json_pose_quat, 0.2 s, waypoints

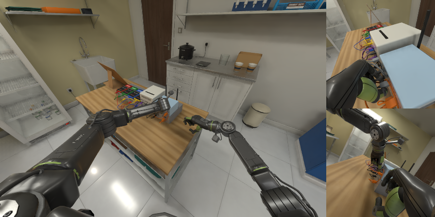R 582 2 108, 9 58 -81, 39 73 56, 17, tips 17 24 106, 17 70 107, 6 43 74, -10 40 66, -21 39 59. L 677 208 108, 41 -16 -90, -35 -94 0, 5, tips 15 -32 125, 16 -59 126, 7 -44 74, -10 -40 66, -21 -39 60. Base. Head 16 39. Camera 107 24 628, 75 21 -63, 27 -96 0
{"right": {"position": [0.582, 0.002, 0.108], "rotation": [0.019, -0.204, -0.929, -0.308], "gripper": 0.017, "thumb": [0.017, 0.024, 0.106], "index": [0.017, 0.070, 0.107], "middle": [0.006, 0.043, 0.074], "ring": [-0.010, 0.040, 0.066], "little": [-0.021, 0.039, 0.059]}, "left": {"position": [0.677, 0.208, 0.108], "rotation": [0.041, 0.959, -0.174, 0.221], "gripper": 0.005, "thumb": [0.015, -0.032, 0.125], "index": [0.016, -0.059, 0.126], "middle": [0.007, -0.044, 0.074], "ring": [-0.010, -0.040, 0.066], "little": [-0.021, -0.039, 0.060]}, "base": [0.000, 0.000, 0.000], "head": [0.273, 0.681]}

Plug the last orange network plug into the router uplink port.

{"right": {"thumb": [0.017, 0.024, 0.107], "index": [0.017, 0.071, 0.107], "middle": [0.007, 0.043, 0.074], "ring": [-0.010, 0.040, 0.065]}, "left": {"gripper": 0.000, "thumb": [0.016, -0.051, 0.119], "index": [0.019, -0.039, 0.119], "middle": [0.007, -0.044, 0.071], "ring": [-0.010, -0.040, 0.063], "little": [-0.021, -0.039, 0.058]}}
